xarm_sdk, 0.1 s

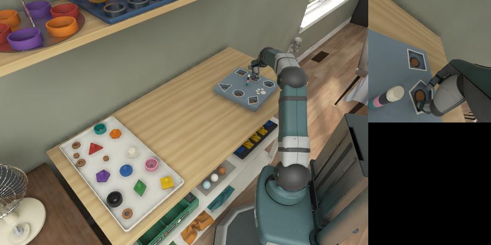R 192 -702 49, -11 -4 -99, 32 -95 0, 15, tips 15 26 124, 16 66 126, 6 45 65. Base. Camera 315 545 898, 17 -67 -72, -97 -22 -2
arm.set_servo_cartesian([191.7, -702.4, 49.4, 179.9, 6.8, 18.9])
arm.set_gripper_position(131)
arm.move_thumb(15.1, 25.6, 124.3)
arm.move_index(15.8, 66.0, 125.6)
arm.move_middle(6.4, 44.7, 64.7)
base.move(0.0, 0.0, 0.0)

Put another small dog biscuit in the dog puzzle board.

arm.set_servo_cartesian([192.1, -701.9, 56.3, 179.9, 6.8, 18.9])
arm.set_gripper_position(293)
arm.move_thumb(15.1, 14.2, 124.3)
arm.move_index(14.8, 79.4, 125.6)
arm.move_middle(6.4, 44.6, 70.3)
base.move(0.3, 0.0, 0.0)
